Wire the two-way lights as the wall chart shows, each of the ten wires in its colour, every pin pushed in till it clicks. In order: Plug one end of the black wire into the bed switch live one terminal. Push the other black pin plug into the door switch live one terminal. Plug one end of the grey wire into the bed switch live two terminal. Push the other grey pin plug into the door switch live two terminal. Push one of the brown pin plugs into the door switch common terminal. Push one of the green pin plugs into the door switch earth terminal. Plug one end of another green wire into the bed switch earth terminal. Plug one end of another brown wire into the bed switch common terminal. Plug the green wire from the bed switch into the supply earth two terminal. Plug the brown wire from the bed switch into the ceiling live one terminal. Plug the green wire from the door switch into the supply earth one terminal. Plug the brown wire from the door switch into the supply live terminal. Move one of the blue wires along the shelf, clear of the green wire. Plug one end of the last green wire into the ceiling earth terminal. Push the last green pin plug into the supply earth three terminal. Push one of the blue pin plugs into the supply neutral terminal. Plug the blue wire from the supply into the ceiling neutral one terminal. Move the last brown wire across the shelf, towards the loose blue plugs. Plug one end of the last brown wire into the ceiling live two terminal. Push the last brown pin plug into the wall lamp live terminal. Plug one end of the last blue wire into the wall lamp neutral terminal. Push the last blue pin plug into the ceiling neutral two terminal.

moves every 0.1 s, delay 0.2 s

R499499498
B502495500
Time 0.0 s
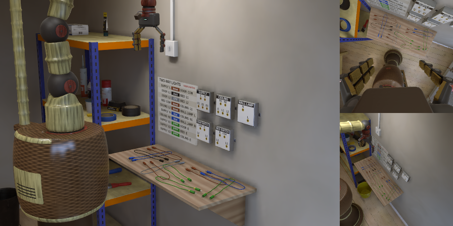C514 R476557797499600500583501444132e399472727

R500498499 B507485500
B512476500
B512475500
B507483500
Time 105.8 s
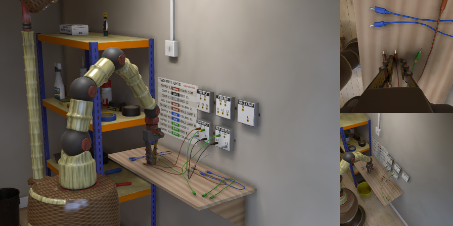C514 R476707831498600502574500567018e436561769

hold
R500502499500500500483
hold
hold
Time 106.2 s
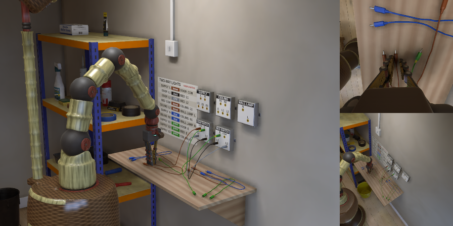C514 R476707831499600502574500567018e436561769

hold
hold
hold
R500501499
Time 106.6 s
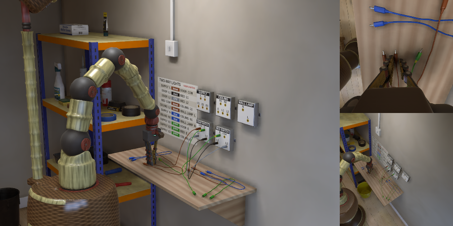C514 R475707831499600501575500567015e436561770

hold
hold
hold
hold
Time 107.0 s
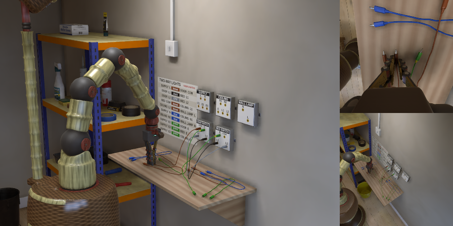C514 R475707831499600501575500567011e436561770

hold
R501493498
R501483497501501500500
R501466496501506501500
R501452496501512501500
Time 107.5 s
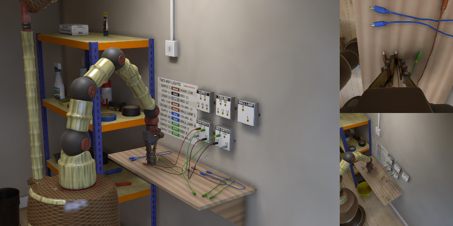C514 R476707831499600502574500567011e436561769

R503442495501518501500
R507441493502523502500
R519448486502527502500
R531458476502528502500
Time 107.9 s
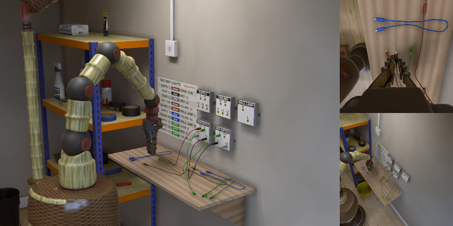C514 R476689830499600504584499554011e430553760

R541470469502527501500
R547477465502525500500
R548481463502525500500
R548482463502525500500
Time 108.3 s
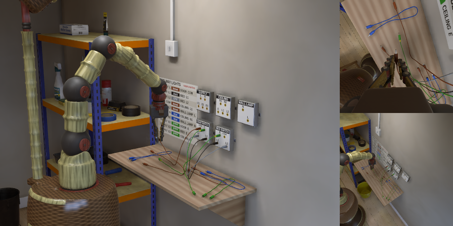C514 R488671821499600508598500517011e429546749

R547482463502525499500
R548482463502525498500
R548481463502524498500
R547482463502524498500
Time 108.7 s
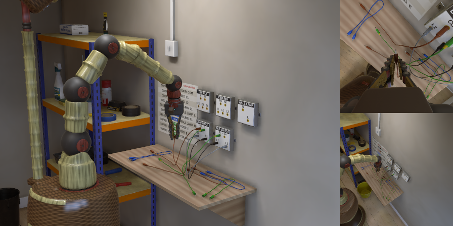C514 R508664806501599512598501481011e433545742

R547482464501525498500
R547481464501525498500
R547482465501524498500
R546486468501523498500
